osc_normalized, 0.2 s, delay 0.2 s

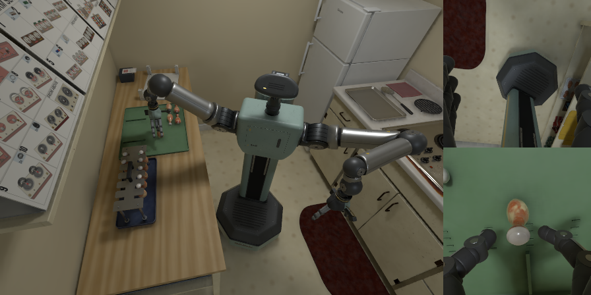R -17 -676 104, 0 0 -100, 91 41 0, 46, tips 0 -33 145, 23 103 129, 0 31 147, -23 102 129. L 354 340 131, 0 0 -100, 48 -88 -1, 126, tips 0 76 145, 23 -74 147, 0 -74 147, -23 -74 147. Base. Camera 953 -29 1106, -66 -16 -74, -24 97 1

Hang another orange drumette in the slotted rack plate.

[0.000, 0.000, 0.000, 0.000, 0.000, 0.000, 0.67, 0.000, 0.044, 0.000, 0.000, 0.000, 0.000, 0.000, -0.038, 0.000, 0.000, 0.000, 0.000, 0.000, 0.000, 0.000, 0.000, 0.000, 0.000, -1.00, 0.000, 0.000, 0.000, 0.000, 0.000, 0.000, 0.000, 0.000, 0.000, 0.000, 0.000, 0.000, 0.000, 0.000, 0.000]
